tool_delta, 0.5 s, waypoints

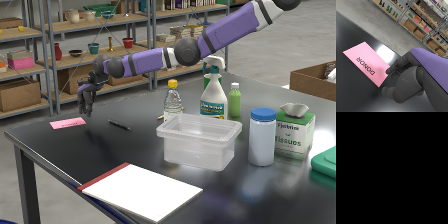R -326 657 1813, -4 100 -4, -60 1 80, 27, tips 15 26 124, 26 68 124, 7 68 125, -8 30 72, -17 31 64. Base. Camera 705, 0 34 94, 100 1 0

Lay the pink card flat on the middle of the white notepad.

R500500500500500498554t502474498i498527498m499527498r499502505l500501505
